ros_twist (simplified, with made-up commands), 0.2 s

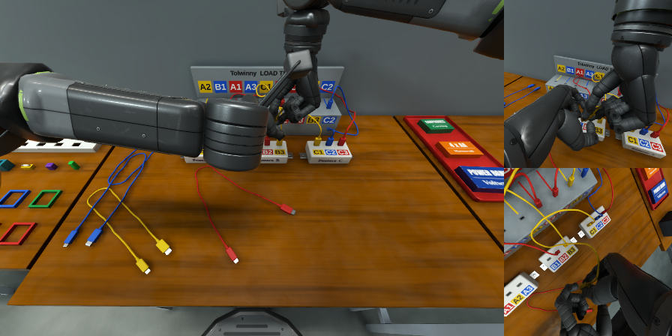R 542 -49 177, -23 58 -78, 7 -79 -61, 0, tips 10 37 124, 17 54 126, 7 45 62, -10 43 56, -22 41 51. L 544 -45 164, 41 -55 -72, -86 -51 -10, 16, tips 17 -25 107, 17 -68 108, 7 -44 74, -10 -40 66, -22 -39 60. Base. Head 0 36. Camera 202 0 422, 64 0 -77, 0 -100 0

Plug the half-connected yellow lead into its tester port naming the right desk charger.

right_twist: {linear: {x: 0.000, y: 0.000, z: 0.000}, angular: {x: 0.00, y: 0.00, z: 0.00}}
right_gripper: {position: 0.000}
right_thumb: {thumb_x: 0.000, thumb_y: 0.000, thumb_z: 0.000}
right_index: {index_x: 0.000, index_y: 0.000, index_z: 0.000}
right_middle: {middle_x: 0.000, middle_y: 0.000, middle_z: 0.000}
right_ring: {ring_x: 0.000, ring_y: 0.000, ring_z: 0.000}
right_little: {little_x: 0.000, little_y: 0.000, little_z: 0.000}
left_twist: {linear: {x: 0.000, y: 0.000, z: 0.000}, angular: {x: 0.00, y: 0.00, z: 0.00}}
left_gripper: {position: 0.011}
left_thumb: {thumb_x: 0.000, thumb_y: -0.022, thumb_z: 0.000}
left_index: {index_x: 0.000, index_y: 0.018, index_z: 0.000}
left_middle: {middle_x: 0.000, middle_y: 0.000, middle_z: 0.000}
left_ring: {ring_x: 0.000, ring_y: 0.000, ring_z: 0.000}
left_little: {little_x: 0.000, little_y: 0.000, little_z: 0.000}
cmd_vel: {linear: {x: 0.000, y: 0.000}, angular: {z: 0.00}}
head: {pan: 0.00, tilt: 0.00}
